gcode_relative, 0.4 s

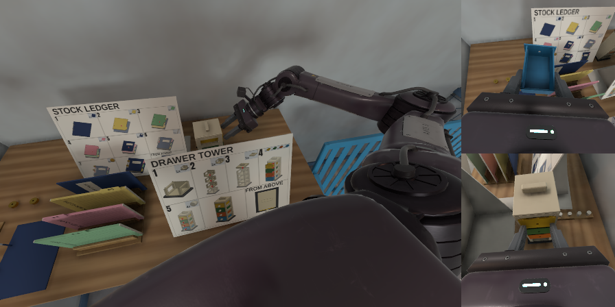R 511 -221 158, 20 74 -64, 97 -26 -1, 46. L 483 437 329, 66 -42 -62, -53 -85 0, 58. Base. Camera 117 -34 649, 50 -26 -83, -47 -88 0

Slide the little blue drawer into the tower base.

T1 G91 G1 X-7.1 Y-25.3 Z18.8 A-0.1 B0.1 C0.6 S85.9
T2 G91 G1 X9.6 Y-34.1 Z-6.4 A0.0 B0.1 C-5.2 S48.0
